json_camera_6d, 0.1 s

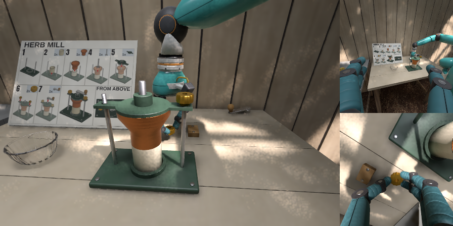R 0 35 405, -1 92 39, -84 20 -50, 18, tips 0 -19 145, 12 16 146, -12 16 147. L -456 -68 -203, 35 -26 90, 94 14 -32, 126, tips 0 75 145, 12 -74 147, -12 -74 147. Base. Head -26 23. Camera 235, 0 -92 -39
{"right": {"position": [0.000, 0.035, 0.405], "rotation": [0.539, 0.332, -0.774, -0.842, 0.204, -0.499], "gripper": 0.018, "thumb": [0.000, -0.019, 0.145], "index": [0.012, 0.016, 0.146], "middle": [-0.012, 0.016, 0.147]}, "left": {"position": [-0.456, -0.068, -0.203], "rotation": [0.041, -0.954, -0.296, 0.937, 0.140, -0.321], "gripper": 0.126, "thumb": [0.000, 0.075, 0.145], "index": [0.012, -0.074, 0.147], "middle": [-0.012, -0.074, 0.147]}, "base": [0.000, 0.000, 0.000], "head": [-0.457, 0.398]}

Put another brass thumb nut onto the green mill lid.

{"right": {"position": [-0.002, -0.011, 0.392], "rotation": [0.690, 0.280, -0.668, -0.724, 0.257, -0.640], "gripper": 0.003, "thumb": [0.000, -0.006, 0.140], "index": [0.012, 0.006, 0.142], "middle": [-0.012, 0.003, 0.142]}, "left": {"position": [-0.456, -0.067, -0.204], "rotation": [0.041, -0.954, -0.296, 0.937, 0.140, -0.321], "gripper": 0.126, "thumb": [0.000, 0.075, 0.145], "index": [0.012, -0.074, 0.147], "middle": [-0.012, -0.074, 0.147]}, "base": [0.000, 0.000, 0.000], "head": [-0.455, 0.398]}
